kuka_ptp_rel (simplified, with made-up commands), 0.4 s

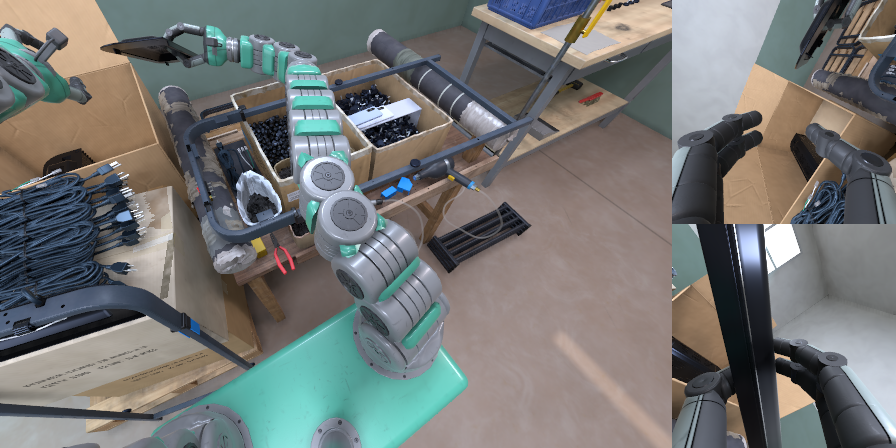R joints -12 26 17 5 97 30 -70, 924 -81 1145, 38 89 23, 37 -38 84, 0, tips 0 -18 141, 12 -5 143, -12 -5 143. L joints -9 0 0 30 17 -4 8, 707 129 1223, 94 -10 -34, -35 -39 -85, 45, tips 0 32 146, 12 -30 146, -12 -30 147. Camera 10 -37 1478, 46 -29 -84, -53 -85 0

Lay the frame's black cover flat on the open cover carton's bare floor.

R: SET_index({index_x 0.0, index_y -0.7, index_z -1.0})
R: SET_middle({middle_x 0.0, middle_y -0.6, middle_z -1.0})
L: PTP_REL {A1 -5.63, A2 0.36, A3 -1.29, A4 0.82, A5 -5.68, A6 -3.42, A7 -3.54}
L: GRIP(44.5)
